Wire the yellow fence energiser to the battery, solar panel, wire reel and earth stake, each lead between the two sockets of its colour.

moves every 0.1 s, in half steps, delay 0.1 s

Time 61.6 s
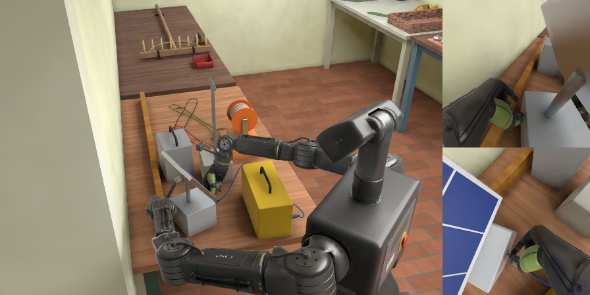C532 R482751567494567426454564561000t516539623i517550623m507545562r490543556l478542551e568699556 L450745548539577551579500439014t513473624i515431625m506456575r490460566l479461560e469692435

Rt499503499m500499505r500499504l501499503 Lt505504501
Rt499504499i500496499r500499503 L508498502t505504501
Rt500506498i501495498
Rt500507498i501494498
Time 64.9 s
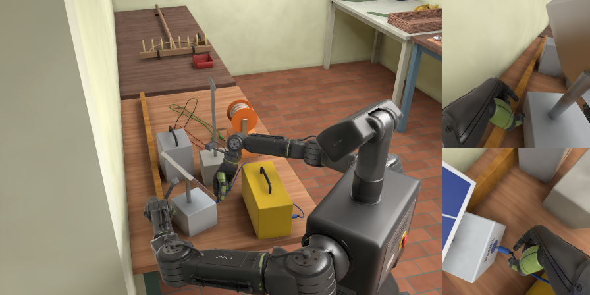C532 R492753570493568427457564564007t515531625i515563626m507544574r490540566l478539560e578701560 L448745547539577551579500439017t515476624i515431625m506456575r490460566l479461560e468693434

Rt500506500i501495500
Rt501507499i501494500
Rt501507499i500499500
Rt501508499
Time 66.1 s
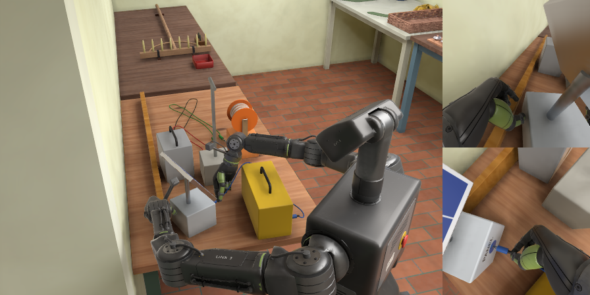C532 R492753570493568427457564564000t516544623i516553625m507544569r490540562l479539556e578701560 L448745547539577551579500439017t515476624i515431625m506456575r490460566l479461560e468693434

Rt506536477m500500497l500500498
R502496496m500500497r500501497l500501498
Rm500500497l500501498
hold
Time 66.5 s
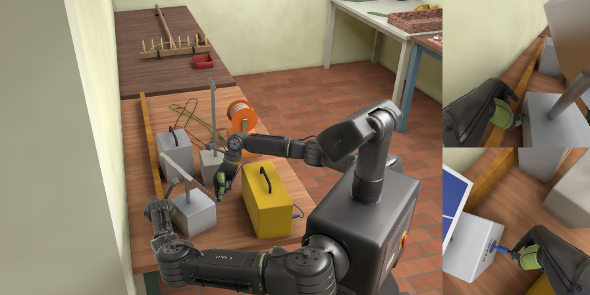C532 R492753570493568427457564564000t515544623i516553625m507544566r491540559l479540553e578701561 L448745547539577551579500439017t515476624i515431625m506456575r490460566l479461560e468693434

Rm500501498r499501499l500501499
R500496496r499501499l500501499 L508496502
R496496494 L515496505
R493496492r500501499l500501499 L515498505
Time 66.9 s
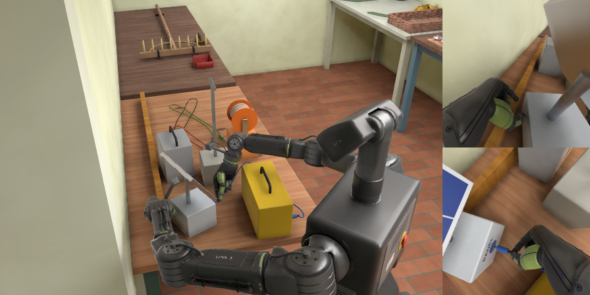C532 R492753570493568427457564564000t516544623i516553625m507545563r490541557l478541552e578701561 L448745547539577551579500439017t515475624i515431625m506456575r490460566l479461560e468693434

R486496487 L515498505
R484496483r500501499 L515500505501500498500t504502501
R480496482 L516500508t506503501e505496513
R478494481 L518502509t508505502
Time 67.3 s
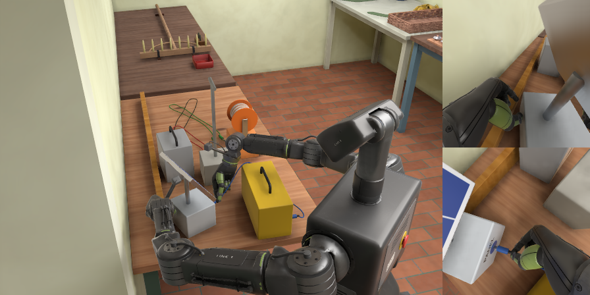C532 R491753570493568427458564564000t515545623i516553625m507545563r490542556l478542551e576701560 L449745547539577551579500439013t509472623i515431625m506456575r490460566l479461560e468692434

R478496481 L520502509t510506502
R478496481 L523502511t511508502
R480494482 L523502511t513509503
R483494481 L525502512t514511503
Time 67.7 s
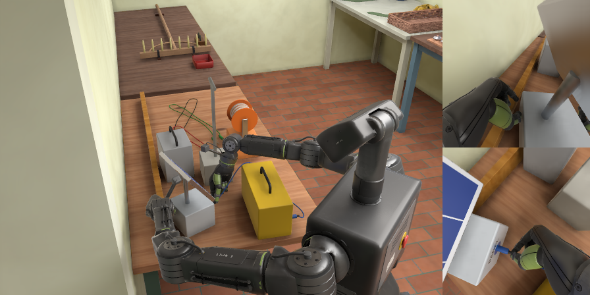C532 R488753568493568427458564564000t515545623i516553625m507545563r490543556l478542551e574700559 L449745547538577551580500439010t509469622i515431625m506456575r490460566l479461560e468691435

Lt517514503
Lt518516503
Lt520518503
Lt521519503
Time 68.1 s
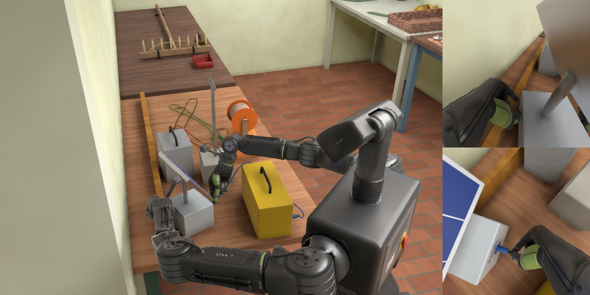C532 R487753568493568427458564564000t515544623i516553625m507545563r490543556l478542551e573700559 L449745547538578551580500439008t508467622i515431625m506456575r490460566l479461560e468691435

R489494486t506535479i509462475 L523502508t522521503
R495496491t504524488i506472485m500500502r500499502l500499501 L504500495t523521503
R503496495t501500498i501496497m500499507r500498507l501498506 L491500487t524521502
Rt500480502i499515500m500497508r500498506l501497507 L492498489
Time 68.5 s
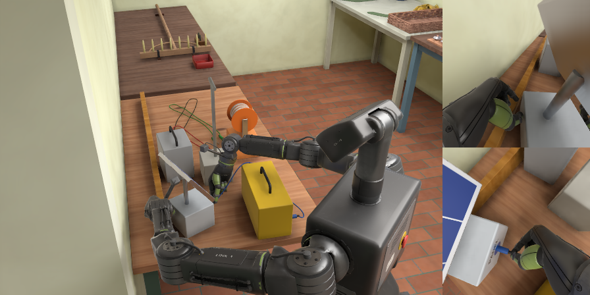C532 R488753568493568427458564564000t515544623i516553625m507545564r490542557l478541551e574701559 L447745546539577550579500439020t516479625i515431625m506456575r490460566l479461560e468692433

R499496493t500478502i499517500m500499508l501498507 L498494495
Rt501478501i499518500m500500505r500500502 Lt510503500
R504494502t500492500i499508500r500500502 L503496499t503498500
R502484510499500502500t500499500i499501500r500500502 Lt498495500
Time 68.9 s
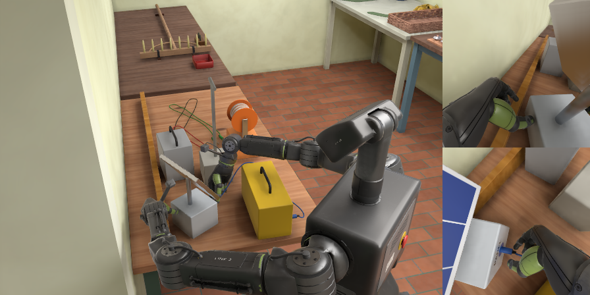C532 R487753567493568427457564564017t515524624i516569625m507543573r490540562l479539559e574701559 L446745545539577551579500439030t531489625i515431625m506456575r490460566l479461560e468693432

R499476515498502504500t500503500i500497500r500500502 Lt496493500
R501474516497506507500t500503500r500500502 Lt487490500
R504478515495508506500i500498500 Lt488491499
R505488509 Lt489493499
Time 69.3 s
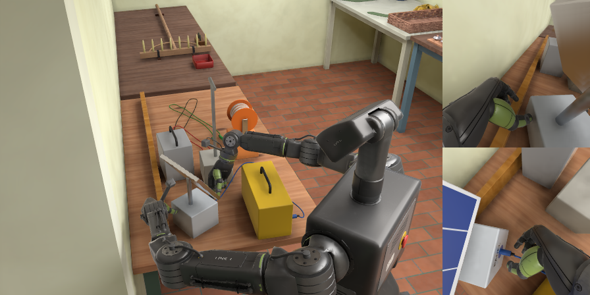C532 R487749571489566426457564563018t515524624i515570625m507543574r490540565l479539559e574699559 L446745545539577551579500439023t526482625i515431625m506456575r490460566l479461560e468693433

R503494499499502502500
hold
hold
hold
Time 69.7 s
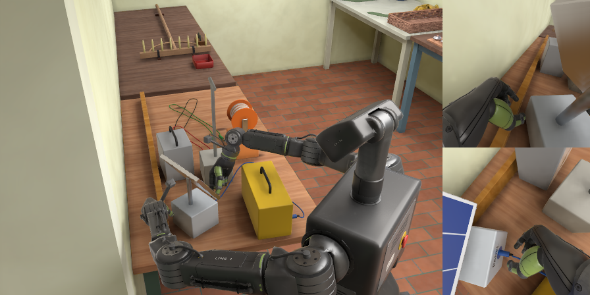C532 R488747572486565425457564564016t515525624i515569625m507543574r490540566l479539559e576699560 L446745545539577551579500439017t515475624i515431625m506456575r490460566l479461560e468693433

R503484488505490498500
R505470476513482495500
R506460468518476495500
R509456467520474494500t500499500i500501500
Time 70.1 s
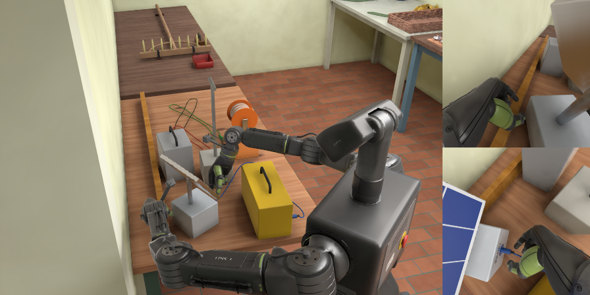C532 R488745570492568427454562563016t515525624i515569625m507543574r490540566l479539559e576698561 L446745545539577551579500439016t515475624i515431625m506456575r490460566l479461560e468693432

R514458471523474493500t500506499i501494499
R519464478527476495500t500503500i500496500
R523472489529482496500t501511498i502489498m500500499r500500499l500500499
R527478499531486495500t500502501i500499501m499500500r500500501l500500501e515476511 L503496499
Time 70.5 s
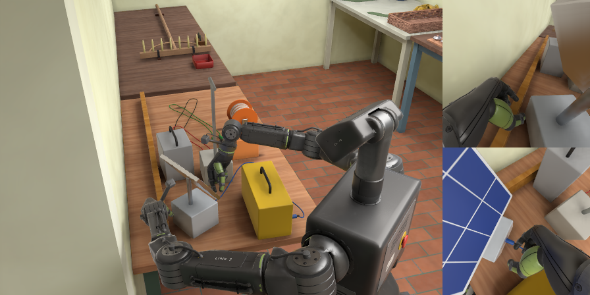C532 R491737565508580441444553564011t515528624i516566625m507543574r490540566l479539559e577693563 L445745545539577551579500439016t515475624i515431625m506456575r490460566l479461560e468693432

R528482502532488493500t500506499i500495499r500500499l500501500e513474510 L506496507
R528482502534490494500t501516495i502485495m500500497r500500497l500501498 L508498517
R527486504534492494500t500502499i500497499m500500501r500500501l501500500 L508500521
R526490506533492491500t501509497i501492497m500500498r500500499l500500498 L506498520500502500500
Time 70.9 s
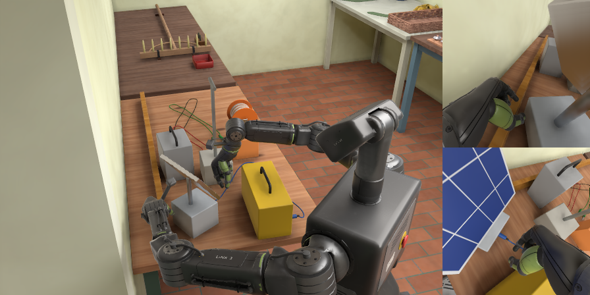C532 R498733566517593467439536571000t516540621i517553622m506543572r490540564l478540558e582687566 L446745548539577551579500439016t515475624i515431625m506456575r490460566l479461560e470693436

R525500508533492491500t499493503i498508503m500500502r500500502l500500501 L507498519500504500500
R522506510533492491500t500504499i500497499m500500499r500500499l500500499 L511498519500504500500
R521510512534494489500t499497502i499504502m500500502r500500501l500500501 L513498519500506500500
R519512511533494491500t501510497i502491497m500500498r500501498l500500499 L513498519502506501500
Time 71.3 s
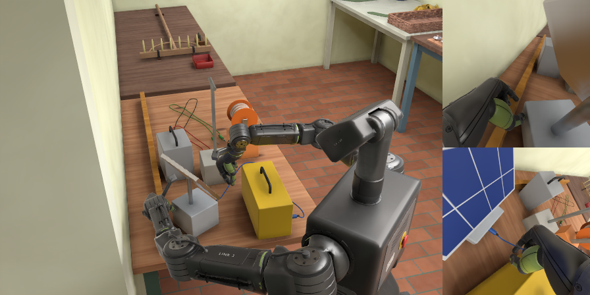C532 R503733569523597489437524574000t516538623i516557624m506543573r490540565l478539558e584686566 L447745552541577550578500437016t514475624i515431625m506456575r490460566l479461560e472695440

R517512510528494491500t500497501i499504501m500500501r500500501l500500501 L511498519502504501500
R514510509523496493500t501508498i501494498m500500499r500500499l501500499 L512496517500504500500
R509504504513500495500t500495502i499506502m500500502r500500502l501500501 L508496511t502501500
Rt500504499i500497499m500500499r500500499l500500499
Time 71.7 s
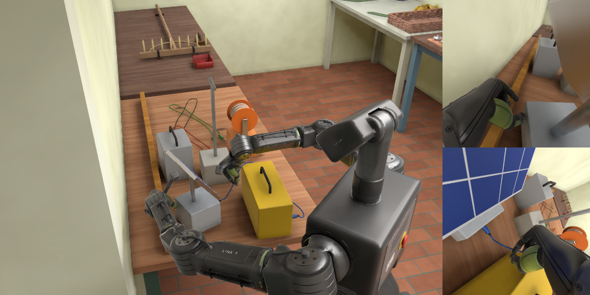C532 R506736573529595511436511576000t516541622i517555623m506543573r490540565l479539558e584686566 L449745556543577548575500434016t514475624i515431625m506456575r490460566l479461560e476696446

Rt500505498i500495498m500500497r500500497l500500497 L502498496
Rt499498501i499502501m500500501r500500501l500500501
Ri499503501m500500499r499500500l501500500
Rt500497501m500500499r500501499l500501500
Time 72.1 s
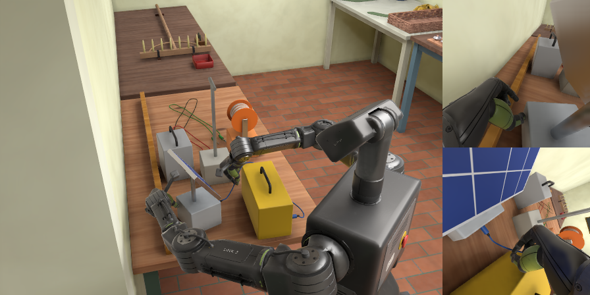C532 R507736573530595512436510576000t515541623i516556624m506543572r490540564l479539558e583686566 L449745557543577548575500434016t515475624i515431625m506456575r490460566l479461560e476696447

Rt500495501i500503501m500500502r500500502l500500501 L503496495t501501501
R499500497m500500502r500500502
hold
R502498496m500500501l500500501
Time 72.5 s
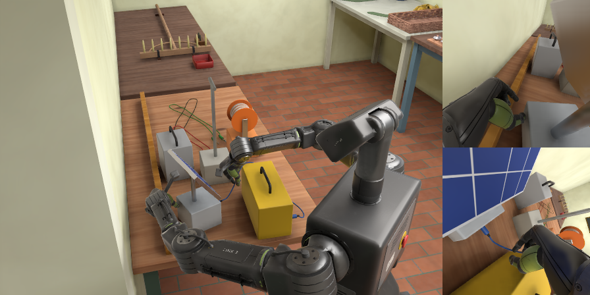C532 R507737573530595512436510576000t515536624i516559625m506543574r490540566l479539559e583687566 L450745557543577548575500434016t516475625i515431625m506456575r490460566l479461560e476696447

Lt500501500
hold
R504500502495500496500
R505508509487500490500
R504510520485500489500 Lt500499500
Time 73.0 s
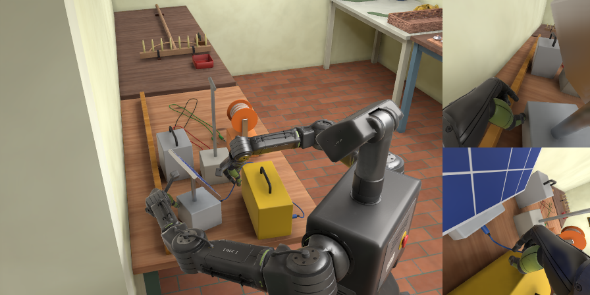C532 R507737574532594510437514576001t515535624i516559625m506543574r490540566l478539560e583687566 L450745557543577548575500434017t516476625i515431625m506456575r490460566l479461560e476696447

R502508532489500490500
R497502543492500494500
R493498548
R492496549
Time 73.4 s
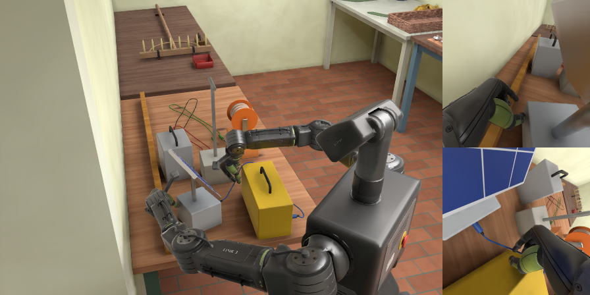C532 R507739582538592502438525574001t515535624i516559625m506543574r490540566l478539560e581687565 L450745557543577548575500434016t516475625i515431625m506456575r490460566l479461560e476696447

R494496550i499500501e488492497
R493496548e486490496
R493496543
R495496529
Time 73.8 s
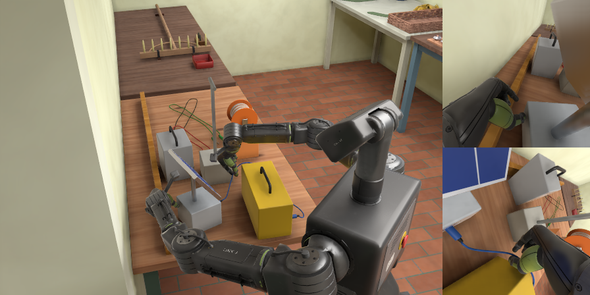C532 R505739593538592502438525574002t515535624i516559626m506543574r490540566l478539560e579685565 L450745557543577548575500434016t516475625i515431625m506456575r490460566l479461560e476696447

R498496510
hold
R502498496
hold
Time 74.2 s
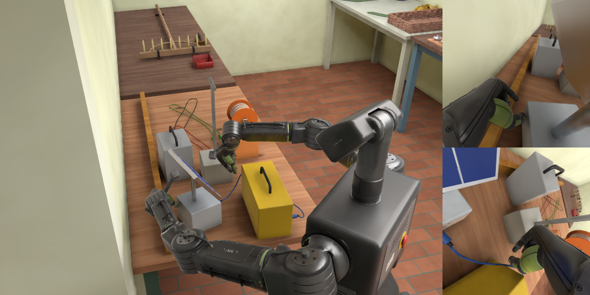C532 R505739596538592502438524574001t515535624i516559626m506543574r490540566l478539560e578685564 L450745557543577548575500434016t516475625i515431625m506456575r490460566l479461560e476696447

hold
hold
R496480500 L492486483
R490460502t500499500 L483470470499500502500
R485442486499498506500 L487446456496496505500e461452455
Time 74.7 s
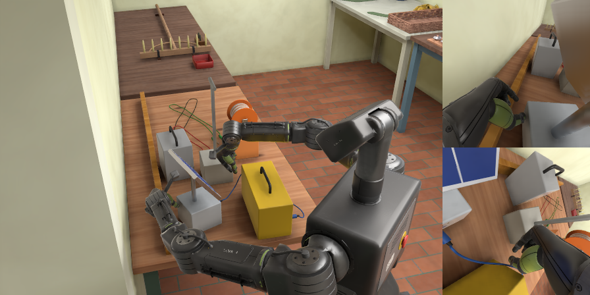C532 R504736596538592502438524574001t515535624i516559626m506543574r490540566l478539560e577683564 L448744555542577548575500434016t516475625i515431625m506456575r490460566l479461560e474695443

R482434463497498512500t500498500i500502499 L503426446492492507500
R484438439492498516500 L516416439489488508500
R487444421491498520500t500498500i500503500 L521414437487488509500
R487448412490498522500 L522412440485488508500
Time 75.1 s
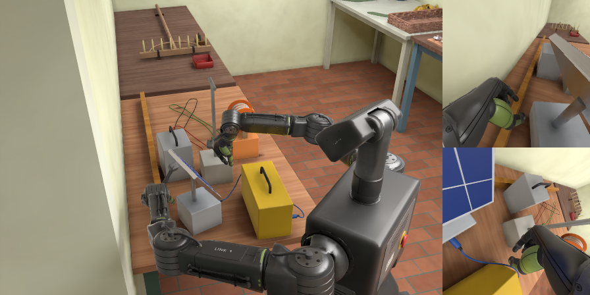C532 R500725589531595500435521573003t515533624i516560625m506543575r490540566l478539560e578680565 L448731545536581546579500438016t516475625i515431625m506456575r490460566l479461560e466681432

R486450414490496522500t500498500i500502500 L519412441486490507500
R484450413488496521500e504490502 L519414441486490507500e496432463
R484450413486496520500t500498500i499502500e502490501 L520416439486488507500
R484448413488496521500e498494499 L523420433486486507500
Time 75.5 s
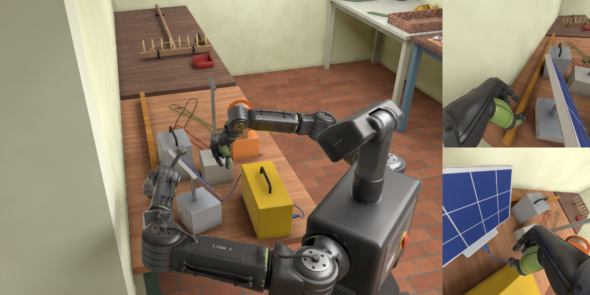C532 R496715570515599493430516570006t515531624i516562625m506543575r490540566l478539560e581679566 L451713532527587540584499445016t516475625i515431625m506456575r490460566l479461560e463665421

R486448414488494521500t500498500i499503500e494496499 L524428425486486507500
R486450414486494520500i500502500e490496498 L526440417488484506500e506458450
R486452414486494520500t500498500i500503500e486498496 L529452410489482504500e507462443
R484446413485494522500t500498500 L530454408491480505500e508464442
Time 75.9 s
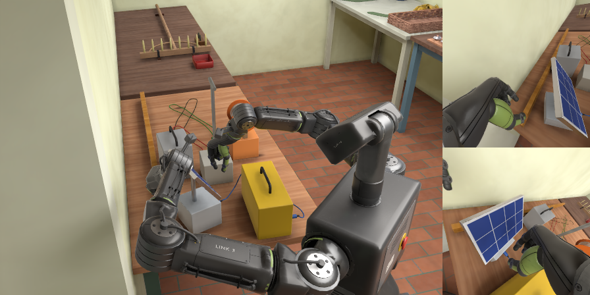C532 R493704551500599484425511565010t515529624i515564625m506543575r490540566l478539560e581678566 L456699516518592535590499456016t516475625i515431625m506456575r490460566l479461560e464654410

R484454413486494520500t500497500i500503500 L532474405490480502500e509478440
R483450414485494522500t500498500 L532474405492478503500e510480441
R485450415486492520500t500498500i500502500 L531476402492478503500e513482440
R487454421484492519500 L533476403492478503500
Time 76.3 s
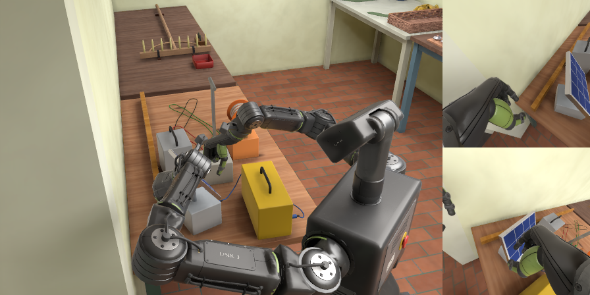C532 R488693532485595473421505561014t515526624i515567625m506543575r490540566l478539560e577676565 L462692495510594532596500471016t516475625i515431625m506456575r490460566l479461560e466647396

R487456425485494517500 L532476405491478500500
R492468443490494513500t500499500 L530476408491480500500
R494476462493496510500 L529478416493482501500
R498488481 L524482436493486501500
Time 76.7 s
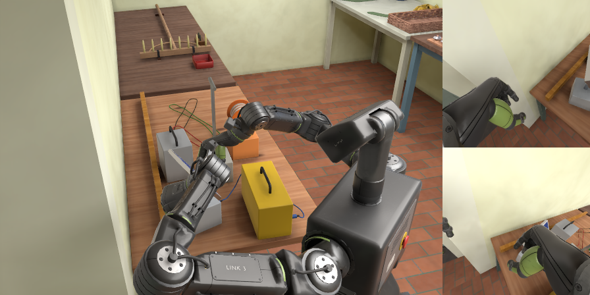C532 R485684516475590463418501557015t515525624i515568625m506543575r490540566l478539560e571676562 L468687474504596529599500487016t516475625i515431625m506456575r490460566l479461560e470645383

L516488457494490499500
R504498502 L510492478
Le504494495
hold
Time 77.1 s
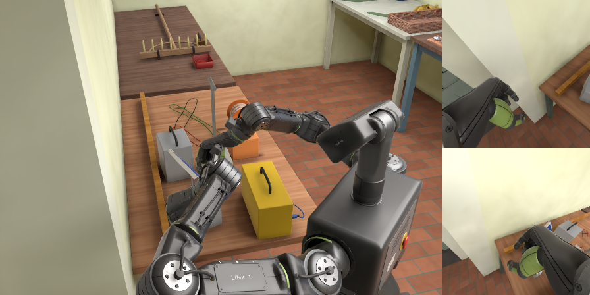C532 R484683513474588462417500556015t515525624i515568625m506543575r490540566l478539560e570676561 L471685464501596526600500495016t516475625i515431625m506456575r490460566l479461560e472645377

hold
hold
hold
R504498502 L504498502
L503498504
